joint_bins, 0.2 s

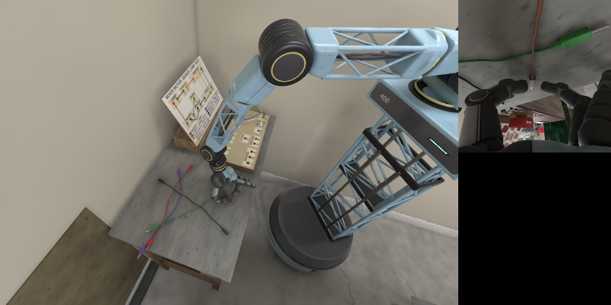R joints 12 85 -6 79 40 42 113, 651 -74 816, -20 40 -89, -94 -32 7, 22, tips 0 -24 158, 30 124 157, 0 22 160, -30 125 157. Torso joints 851. Base. Camera 820 333 1732, -20 -58 -79, -96 26 6

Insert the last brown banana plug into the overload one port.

128 131 128 124 127 129 128 38 128 128 128 128 128 128 128 128 128 128 128 128 128 128 128 128
